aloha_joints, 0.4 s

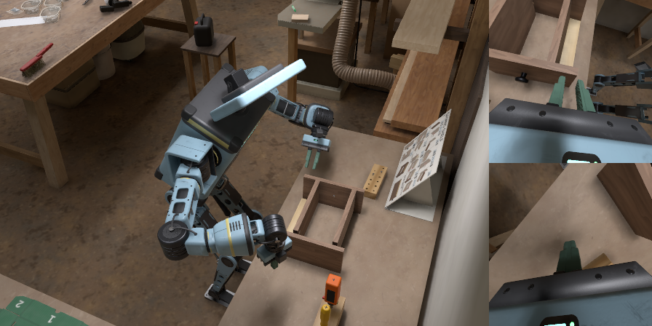R joints 118 76 -86 109 97 -94 63, 437 -411 951, -4 7 -100, 49 87 4, 0. L joints 54 39 -23 132 84 -88 154, 381 113 934, 3 -71 -71, -100 -3 -1, 22. Torso joints 399. Base. Camera 822 -1296 2312, -35 65 -68, 90 43 -5
[0.945, 0.679, -0.404, 2.312, 1.458, -1.532, 2.693, 0.20, 2.060, 1.331, -1.499, 1.908, 1.685, -1.644, 1.096, 0.00, 0.399, 0.000, 0.000, 0.000]

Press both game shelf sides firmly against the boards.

[0.938, 0.679, -0.409, 2.305, 1.446, -1.528, 2.688, 0.00, 2.008, 1.319, -1.473, 2.022, 1.803, -1.534, 1.718, 0.00, 0.399, 0.000, 0.000, 0.000]
